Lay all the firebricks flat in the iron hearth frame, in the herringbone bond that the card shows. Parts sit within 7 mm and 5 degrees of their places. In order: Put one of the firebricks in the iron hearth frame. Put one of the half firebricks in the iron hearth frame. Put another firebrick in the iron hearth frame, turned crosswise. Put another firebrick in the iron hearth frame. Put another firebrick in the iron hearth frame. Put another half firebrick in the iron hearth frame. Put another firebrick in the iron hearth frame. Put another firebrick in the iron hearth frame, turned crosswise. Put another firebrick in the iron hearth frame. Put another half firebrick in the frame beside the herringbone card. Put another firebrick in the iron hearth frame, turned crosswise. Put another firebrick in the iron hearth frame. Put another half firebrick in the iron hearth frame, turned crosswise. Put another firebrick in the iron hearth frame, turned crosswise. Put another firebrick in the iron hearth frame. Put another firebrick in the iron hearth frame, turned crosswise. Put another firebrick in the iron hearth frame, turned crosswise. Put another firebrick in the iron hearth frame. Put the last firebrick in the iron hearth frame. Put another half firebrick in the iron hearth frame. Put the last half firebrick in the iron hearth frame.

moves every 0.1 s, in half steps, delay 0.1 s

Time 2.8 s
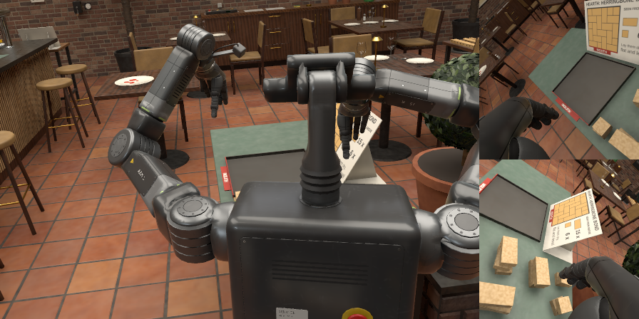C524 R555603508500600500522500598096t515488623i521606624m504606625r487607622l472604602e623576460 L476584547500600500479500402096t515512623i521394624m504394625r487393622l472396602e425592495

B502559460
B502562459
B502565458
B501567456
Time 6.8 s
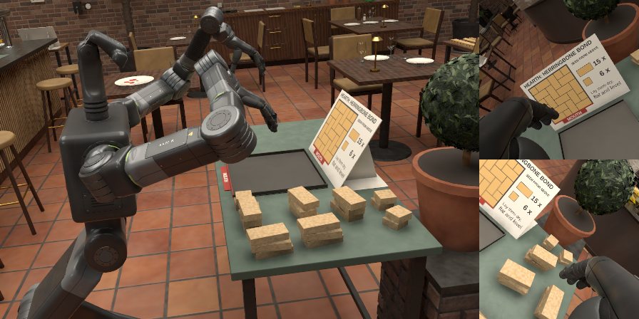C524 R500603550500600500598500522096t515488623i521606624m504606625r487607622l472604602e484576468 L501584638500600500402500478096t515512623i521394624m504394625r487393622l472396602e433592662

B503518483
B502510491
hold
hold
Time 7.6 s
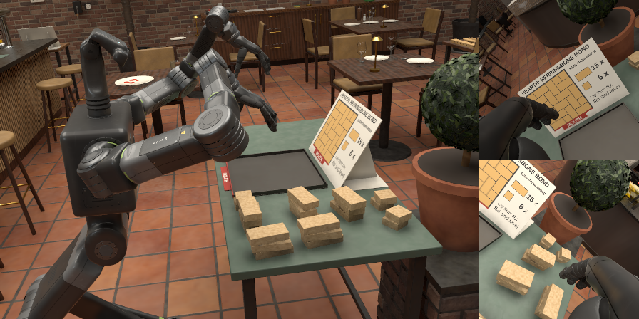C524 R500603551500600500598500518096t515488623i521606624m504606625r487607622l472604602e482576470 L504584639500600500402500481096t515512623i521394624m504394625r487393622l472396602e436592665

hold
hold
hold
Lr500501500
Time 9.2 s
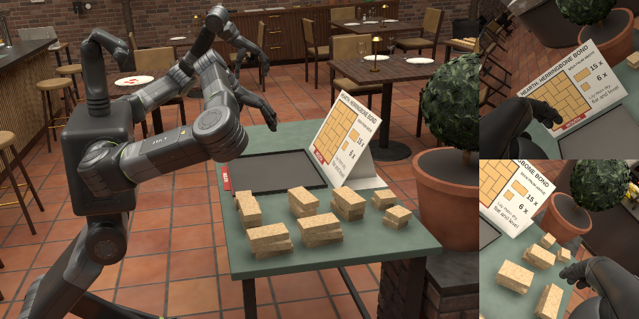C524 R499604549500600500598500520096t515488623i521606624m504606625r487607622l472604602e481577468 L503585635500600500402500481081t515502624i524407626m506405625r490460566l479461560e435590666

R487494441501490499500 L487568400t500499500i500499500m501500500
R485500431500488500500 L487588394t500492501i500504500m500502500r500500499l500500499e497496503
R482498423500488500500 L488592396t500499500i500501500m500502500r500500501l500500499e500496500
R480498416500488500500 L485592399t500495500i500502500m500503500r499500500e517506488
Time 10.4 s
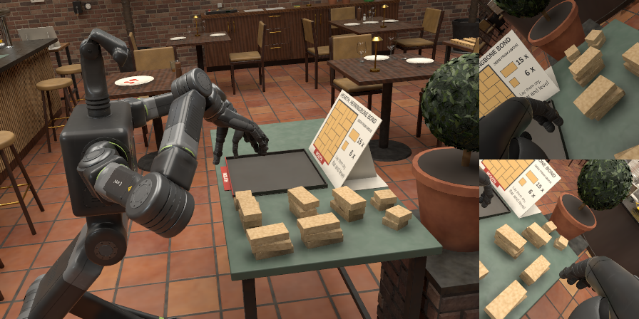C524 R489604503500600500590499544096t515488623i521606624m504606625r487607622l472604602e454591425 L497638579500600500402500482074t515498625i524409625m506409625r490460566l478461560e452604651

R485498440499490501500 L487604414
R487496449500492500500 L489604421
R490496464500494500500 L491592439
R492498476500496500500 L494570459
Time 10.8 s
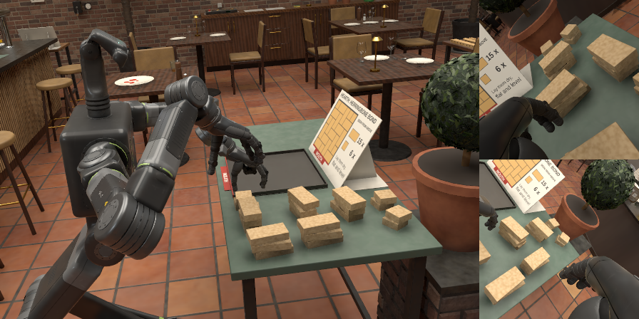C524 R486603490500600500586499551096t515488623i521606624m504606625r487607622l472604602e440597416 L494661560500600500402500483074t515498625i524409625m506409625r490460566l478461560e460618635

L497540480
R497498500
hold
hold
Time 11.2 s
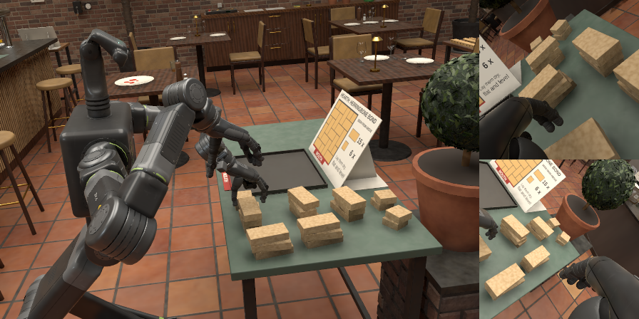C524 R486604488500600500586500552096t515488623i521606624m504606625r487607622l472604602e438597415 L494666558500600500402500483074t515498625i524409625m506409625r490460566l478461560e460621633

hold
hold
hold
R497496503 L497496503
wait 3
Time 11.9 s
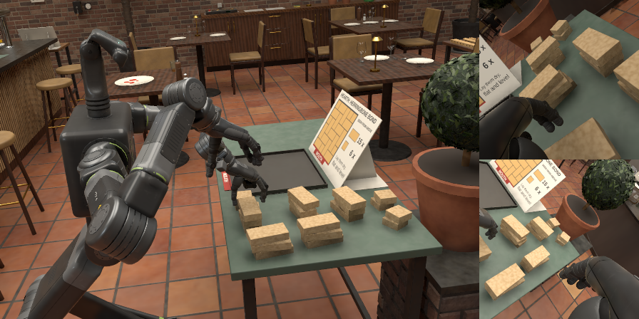C524 R485603488500600500586500551096t515488623i521606624m504606625r487607622l472604602e438597415 L494666558500600500402500483074t515498625i524409625m506409625r490460566l478461560e460621633

L499520504t500497499i500506500m500505500e499504501
L499540507t500492499i500512500m500511500
L499540507t500490500i500513500m500512500
L500520506t500488500i500512500m500512500
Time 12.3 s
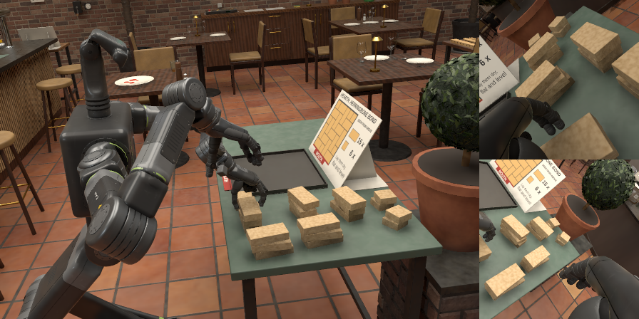C524 R485603488500600500586500551096t515488623i521606624m504606625r487607622l472604602e438597415 L494671559500600500402500483061t515492624i524417625m506416625r490460566l478461560e460622633

L499506501t500498500i500501500m500501500
Lt500493500i499502500m500502499r500500499l501500499
Lt501480498i499508499m500507498r500500497l501500497
Lt502470494i499515498m499514496
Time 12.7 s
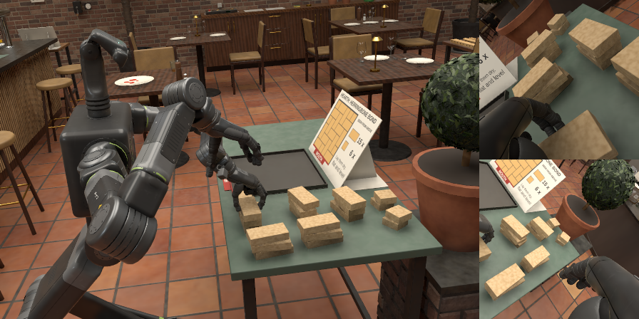C524 R485603488500600500586500551096t515488623i521606624m504606625r487607622l472604602e438597415 L494673559500600500402500483053t515487625i524420625m506420625r490460565l479461559e459624634

Lr500500497l501500497
L499498501t502470493i499518497m499517496r500500497l501500497
L500496503
L499484513m500517496r500500497l500500498
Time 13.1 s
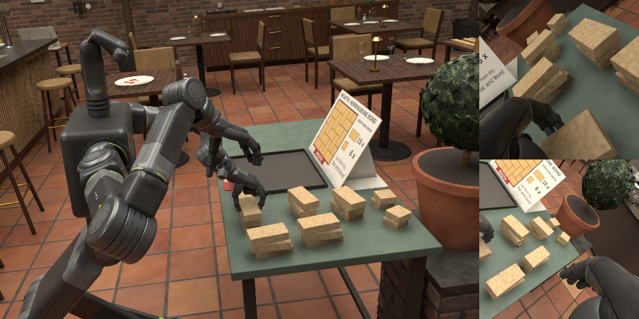C524 R485603488500600500586500551096t515488623i521606624m504606625r487607622l472604602e438597415 L494673559500600500402500483051t515486624i524420625m506420625r490460562l479461555e459624634

L497468530r500499497l500500498
L496456562500502500500
L493454601500504500500t502469493r500499497l500499498e452464592
L492466629500504500500e426466614
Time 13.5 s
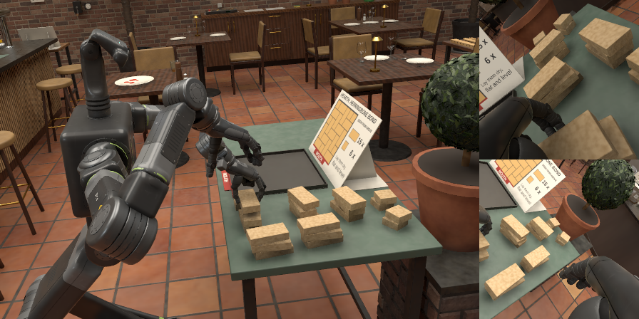C524 R486603488500600500586500551096t515488623i521606624m504606625r487607622l472604602e438597415 L493666570500600500401500484051t515487624i524421625m507421625r490459558l479461553e455619644

L491478642500504500500e405474619
L489492643500504500500m499515496r500499499l500499499e391480611
L489502643500506500500e379484600
L492514640e376484586
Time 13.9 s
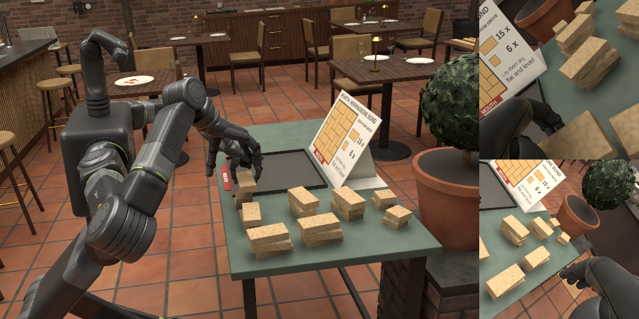C524 R485603489500600500586500551096t515488623i521606624m504606625r487607622l472604602e438597415 L492664598500600500401500487051t515487625i524421625m506421625r490458557l478459551e434615667

L492528638500504500500r499499499l500499500e378490569
L493540613e402496546
L493548578500502500500
L497538541
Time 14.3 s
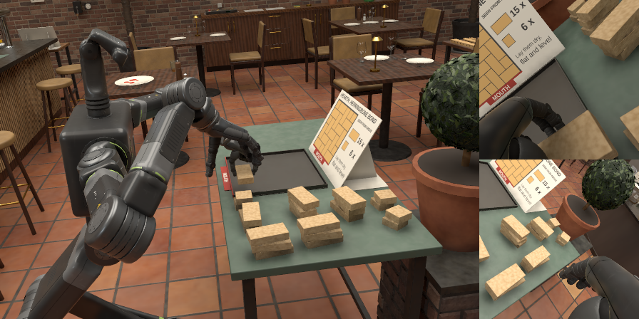C524 R485603489500600500586500551096t515488623i521606624m504606625r487607622l472604602e438597415 L491671619500600500401500489051t515487624i524421625m506421625r490458556l478458551e417614676

L499520516
hold
hold
L499496499
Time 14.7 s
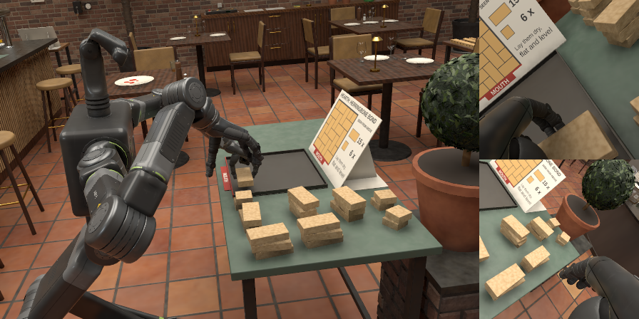C524 R485603489500600500586500551096t515488623i521606624m504606625r487607622l472604602e438597415 L491675622500600500401500489051t515487624i524421625m506421625r489458556l478458551e413615678

hold
hold
hold
L500498497
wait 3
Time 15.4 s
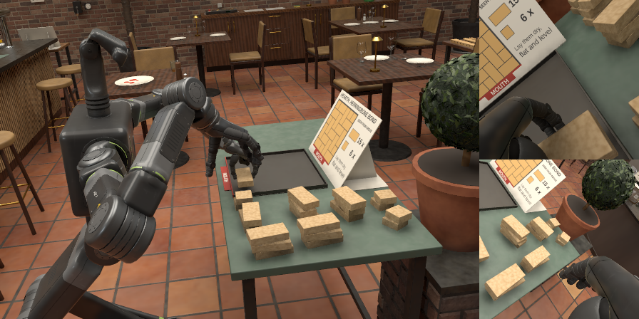C524 R485603489500600500586500551096t515488623i521606624m504606625r487607622l472604602e438597415 L491675622500600500401500489051t515487624i524421625m506421625r489458556l478458551e413615678

L500512500
L501526501
L500534500
L501528499
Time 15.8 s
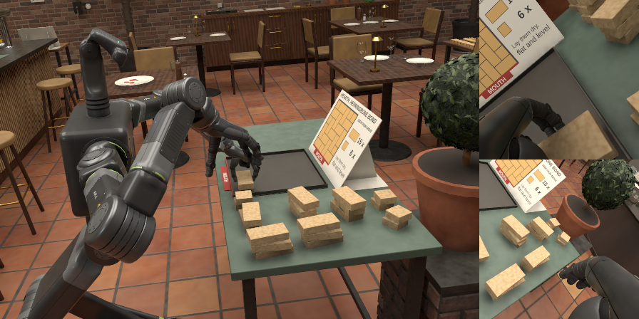C524 R485603489500600500586500551096t515488623i521606624m504606625r487607622l472604602e438597415 L491679622500600500401500489051t515487624i524421625m506421625r489458556l478458551e413616677

L500522494t503469493i498517497r500499500
L500514494
L500506494
L500502497
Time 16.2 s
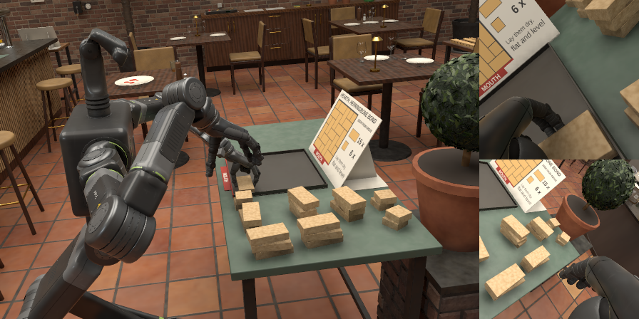C524 R485603489500600500586500551096t515488623i521606624m504606625r487607622l472604602e438597415 L491684621500600500401500489051t515487625i524421625m506421625r490457556l478458551e414619676

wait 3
L499500499t502476496i499513498m500511498
Lt501492499i500504499m500504499
L500500500500502500500t500501500i500499500m500499500
L500498500t500501500i500499500m500499500
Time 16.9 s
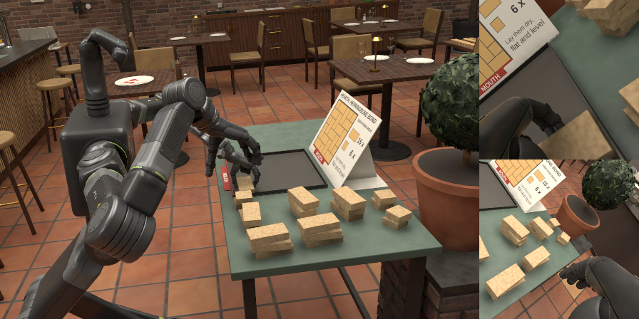C524 R485603489500600500586500551096t515488623i521606624m504606625r487607622l472604602e438597415 L491684621500600500401500489053t515488624i524420625m506420625r490457556l478458551e414619676

L500494500500500503500t500501500i500498500m500498500
L500492500499500507500t500502500i500498500m500498500
L501490501499500510500t500505500i500495500m500495500r500501501l500501501
L499492501499500510500i500495500r500500503l500500503
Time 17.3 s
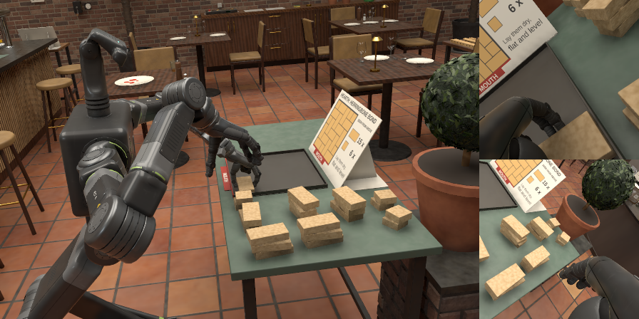C524 R485603489500600500586500551096t515488623i521606624m504606625r487607622l472604602e438597415 L491683621496600499401496490059t515491624i524417625m506417625r490457556l478458551e415618676

L489494500499500507500t500502500i500497500r500501504l500501504
L479498499l501503504
L472498498t500499500r501503504l501502504
L470500497t500499500i500501500m500501500r500502504l501501503
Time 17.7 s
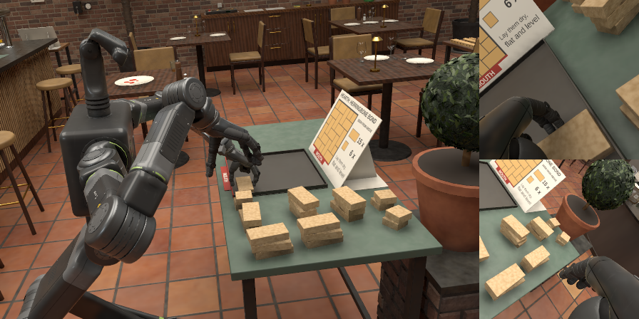C524 R485603489500600500586500551096t515488623i521606624m504606625r487607622l472604602e438597415 L488682621493600499401493490065t515493624i524413625m506413625r490459561l478461556e414618677

L474500498l501499503
L482500499r500500502l501500502
Lr500500502
Li500502500
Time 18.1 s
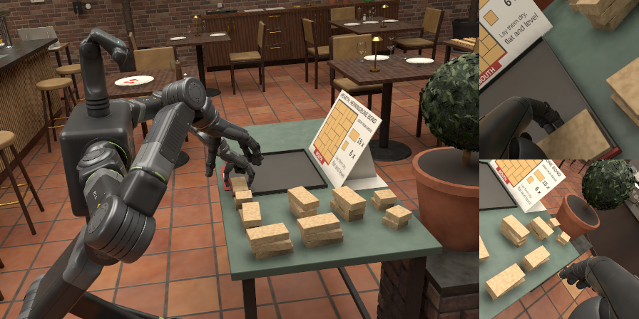C524 R485603489500600500586500551096t515488623i521606624m504606625r487607622l472604602e438597415 L484682620493600499401493490065t515493624i524413625m506413625r490460565l479461559e412618678

Lm500502500
hold
L497498500
L500494500t500505500i500496501m500496500e506490500
L503486500m500495500
L507470493501500499500i499496500
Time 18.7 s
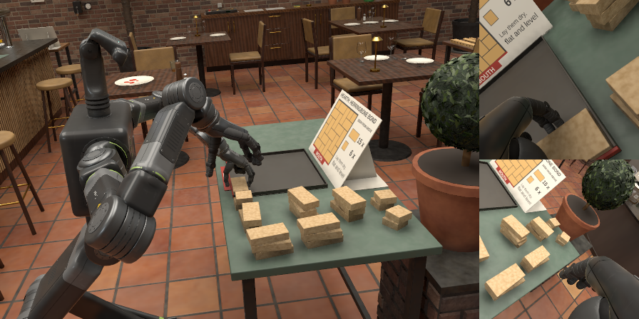C524 R485603489500600500586500551096t515488623i521606624m504606625r487607622l472604602e438597415 L484682620493600499401493490067t515494624i524412626m506412626r490460566l479461559e412617678

L508452480501500496500
L510442452501502493500
L511446418500502489500
L513462392501504490500i501500500
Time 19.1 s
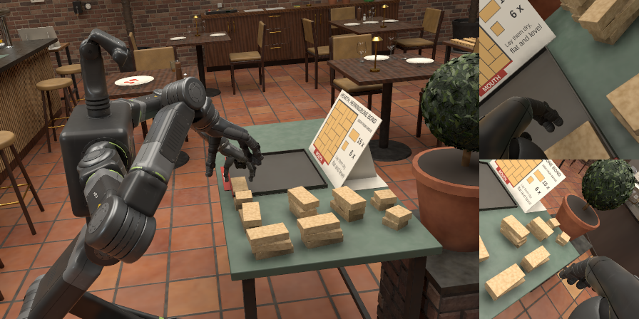C524 R485603489500600500586500551096t515488623i521606624m504606625r487607622l472604602e438597415 L486674616496600500401496490074t515497624i523408626m506408625r490460566l479461559e415615677

L516480381501504493500e606518440
L515500396e596516439
L510516425500502500500
L506520459
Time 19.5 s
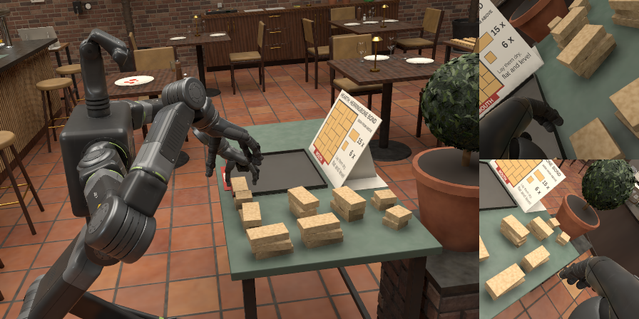C524 R485603488500600500586500551096t515488623i521606624m504606625r487607622l472604602e438597415 L489670592501600500400501493075t515498624i524408626m506408625r490460566l479461559e437619664

hold
L499502499
hold
hold
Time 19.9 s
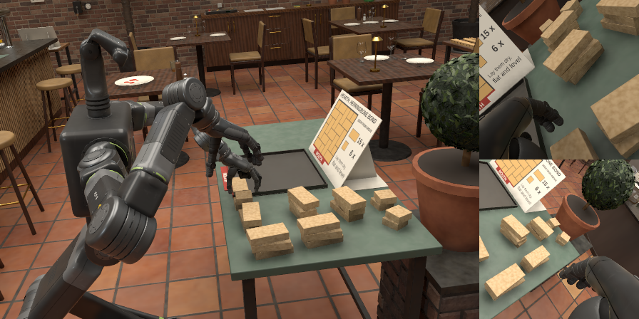C524 R485603488500600500586500552096t515488623i521606624m504606625r487607622l472604602e438597415 L489672589500600500400500493075t515498624i524408626m506408625r490460566l479461559e438620662

hold
hold
L500498503
hold
L500500503
L500500503
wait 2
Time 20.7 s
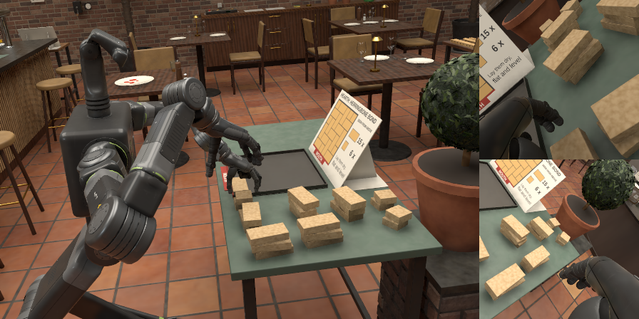C524 R485603488500600500586500551096t515488623i521606624m504606625r487607622l472604602e438597415 L490673589500600500400500493075t515498624i524408626m506408625r490460566l479461559e438620663

L499518501t500497500i500502500m500503500
L499536501t500492500i500507500m500508500
L499538501t500488500i500511500m500512500
L499520501t500489500i500511500m500512500
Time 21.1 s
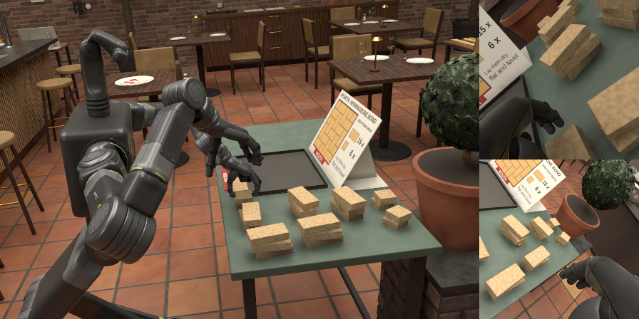C524 R485603488500600500586500551096t515488623i521606624m504606625r487607622l472604602e438597415 L490678589500600500400500493060t515491625i524415626m506416626r490460566l479461559e437623662

Lt500489500i500511500m500511500
Lt500496500i499500500m500502499
Lt501484498i499505499m500506498r500499498l500500498
L499502501t502472494i499510498m500511496r500500497
Lt502471494i499513498m499514496r500500497l501500497
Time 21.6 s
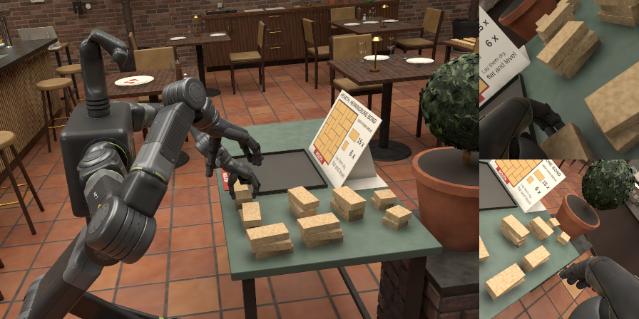C524 R485603488500600500586500551096t515488623i521606624m504606625r487607622l472604602e438597415 L489679589500600500400500493053t515487625i524419626m506419625r490460565l479461559e437624662

L500498500t502469493i499516498m499518496r500500497
L500496500r500500497l501499497
L504486507i499516498m500517496r500500497
L509468517r500500497l500500498
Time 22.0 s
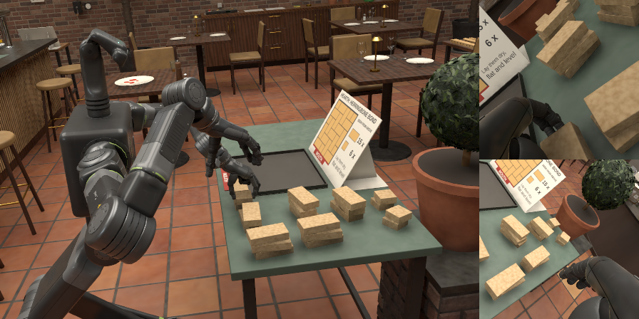C524 R485603488500600500586500551096t515488623i521606624m504606625r487607622l472604602e438597415 L489679589500600500400500493051t515486625i524420625m506420625r490460561l479460555e437623662

L523458543499498499500r500499497l500500498
L539458572499496499500e466462534
L554472597e456464538
L560490606500496500500r500499499l500499499e459472533
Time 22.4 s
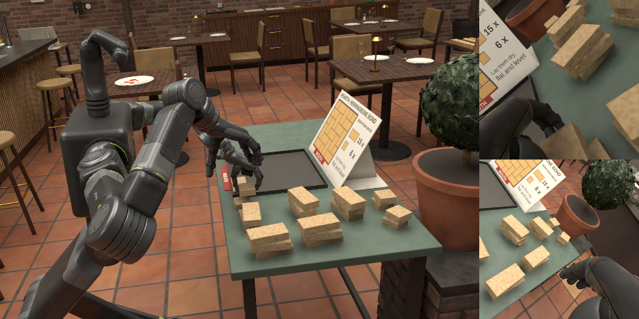C524 R485603488500600500586500551096t515488623i521606624m504606625r487607622l472604602e438597415 L495672599501600500400501492051t515486625i524420625m507420625r490459558l479460553e432617668

L553510596e465490522
L538520568
L521522539r499499499l500499499
L508512515
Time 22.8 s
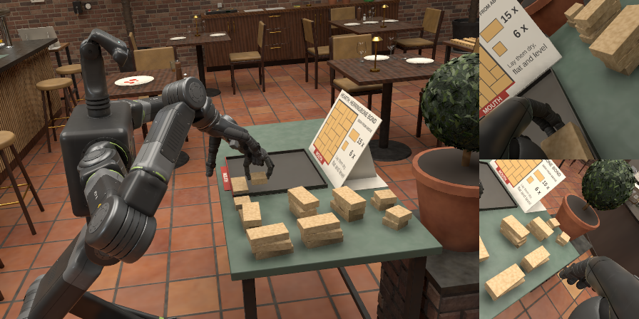C524 R485603489500600500586500551096t515488623i521606624m504606625r487607622l472604602e438597415 L505674615500600500400500490051t515486625i524420625m507420625r490459557l478459552e427616671

hold
hold
hold
hold
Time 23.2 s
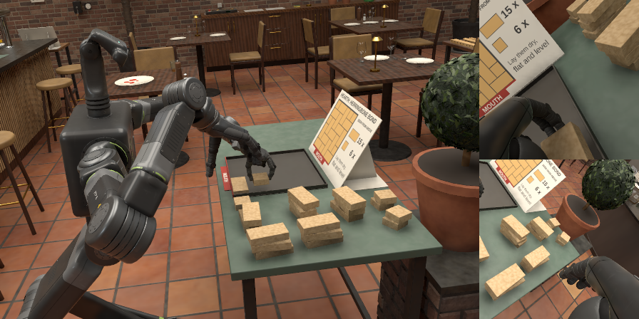C524 R485603489500600500586500551096t515488623i521606624m504606625r487607622l472604602e438597415 L505675616500600500400500490051t515486625i524420625m507420625r490458556l478458551e426617671

hold
L499496499
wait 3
L500514500
L501528501500498500500t503469493r500499499
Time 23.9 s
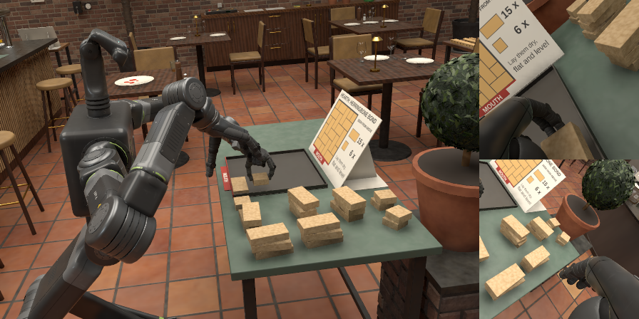C524 R485603489500600500586500551096t515488623i521606624m504606625r487607622l472604602e438597415 L505675616500600500400500490051t515486625i524420625m507420625r490458556l478458551e426617671

L499536501
L499530499
L498522496
L500514494
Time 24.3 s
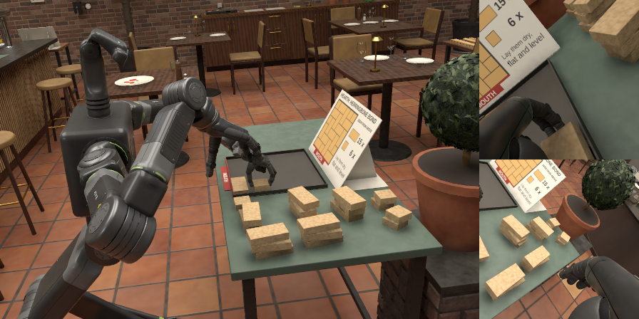C524 R485603489500600500586500551096t515488623i521606624m504606625r487607622l472604602e438597415 L506682616500600500401500489051t515486625i524420625m507420625r490457556l478458551e427620670

L501508496
L500504497
hold
hold
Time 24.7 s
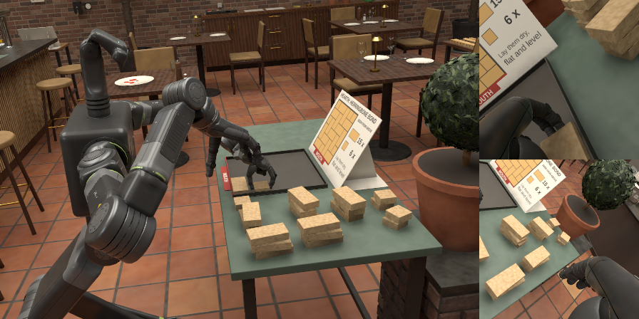C524 R485603489500600500586500551096t515488623i521606624m504606625r487607622l472604602e438597415 L506684615500600500401500489051t515486625i524420625m506420625r490457556l478458551e427621670

L499500499t503476495i499511498m499512497
L499502499t501492499i500504499m500504499
L499500499t500501500i500499500m500499500
L499498499499500501500t500501500i500499500
L500492500498500511500t500501500i500498500m500498500
L504488501498500523500t500502500i500498500m500498500
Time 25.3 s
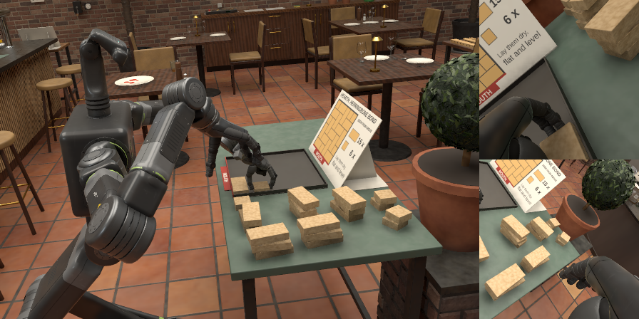C524 R485603489500600500586500551096t515488623i521606624m504606625r487607622l472604602e438597415 L506684615498600499401498489056t514489624i524418625m506418625r490457556l478458551e428621670

L507484501497500530500t501506500i500495500m500495500r500501501l500501501
L504486501497500530500i500496500m500496500r500501502l500500503
L492490500498500520500t501503500i500498500m500498500r500500505l500501504e518480492
L480494501t500499500r500501504l501503504e500488503
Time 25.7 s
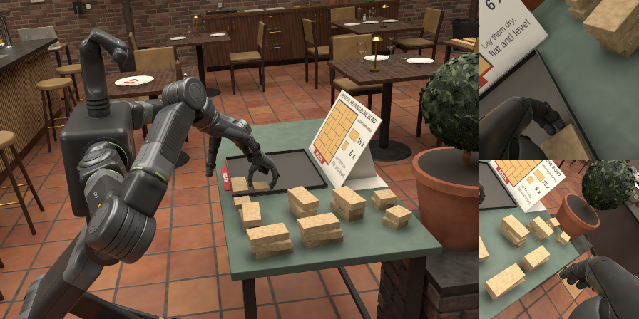C524 R485603488500600500586500551096t515488623i521606624m504606625r487607622l472604602e438597415 L506681615480598498403480490065t515494624i524414625m506414625r490458557l478459553e433618667

L472498498r500502507l501502505
L470498497r500501505
L474498498r500500504
R499498501 L482498499r500500502l500500501
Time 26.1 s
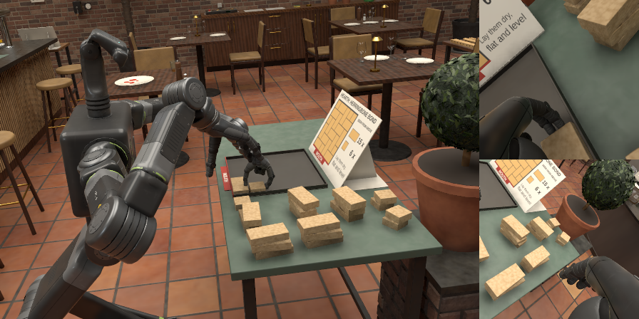C524 R485603489500600500586500551096t515488623i521606624m504606625r487607622l472604602e438597415 L500681614479598498403479489064t515492624i524414625m506414625r490459565l478461559e431617669

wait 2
Lm500502500
Li499502500
hold
L499494501t500505500i499496501m500496500
L504486501
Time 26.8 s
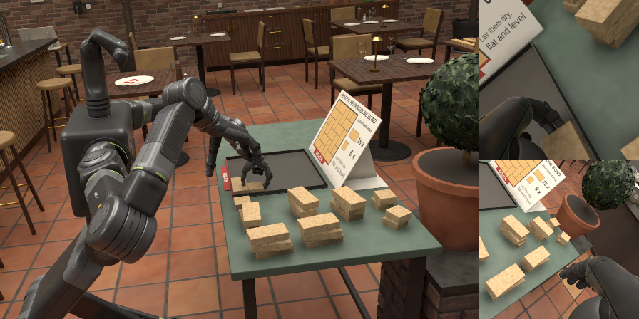C524 R486603489500600500586500551096t515488623i521606624m504606625r487607622l472604602e438597415 L500681614479598498403479490065t515492624i523413625m506413625r490460566l478461559e430617669

L505472494500500497500i500496500m500495500
L502456480500500494500t500502500m500498500
L494448454501502487500i501500500
L490452420502504477500m500501500
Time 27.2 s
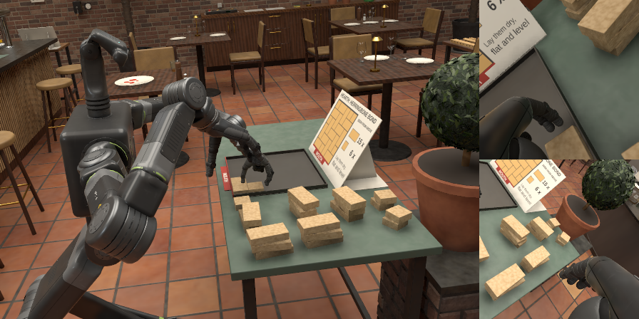C524 R485603489500600500586500551096t515488623i521606624m504606625r487607622l472604602e438597415 L500675612481598498402481490074t515497624i523408626m506408625r490460566l478461559e432615669

L488460393503504473500e546498469
L486472380502504474500
L487482379502504483500
L489494377500504492500
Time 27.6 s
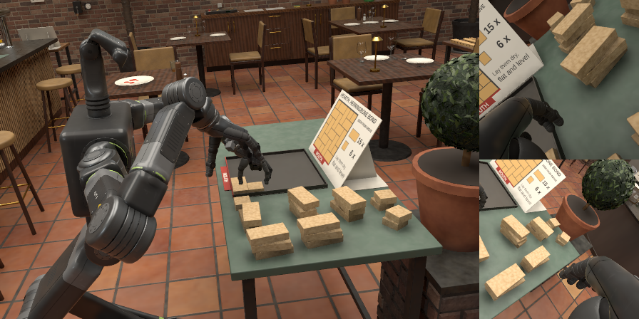C524 R485603488500600500586500551096t515488623i521606624m504606625r487607622l472604602e438597415 L499668591498600500400498492074t515498624i524409626m506409625r490460566l478461559e443616660

L492500380500504497500e575514414
L492508386500504500500e568512410
L492516403500504500500e554514419
L493524431
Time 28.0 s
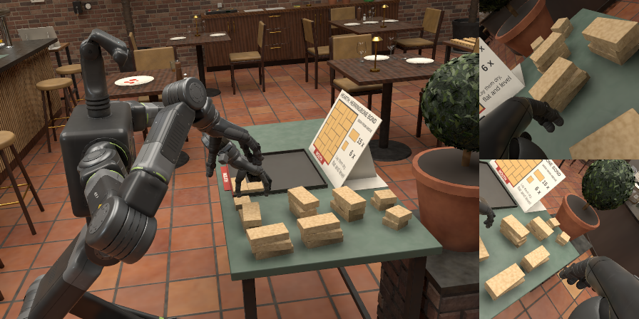C524 R486603488500600500586500551096t515488623i521606624m504606625r487607622l472604602e438597415 L497669567500600500400500495074t515498624i524409626m506409625r490460566l478461559e456619642

L494522462500502500500
hold
L497502500
hold
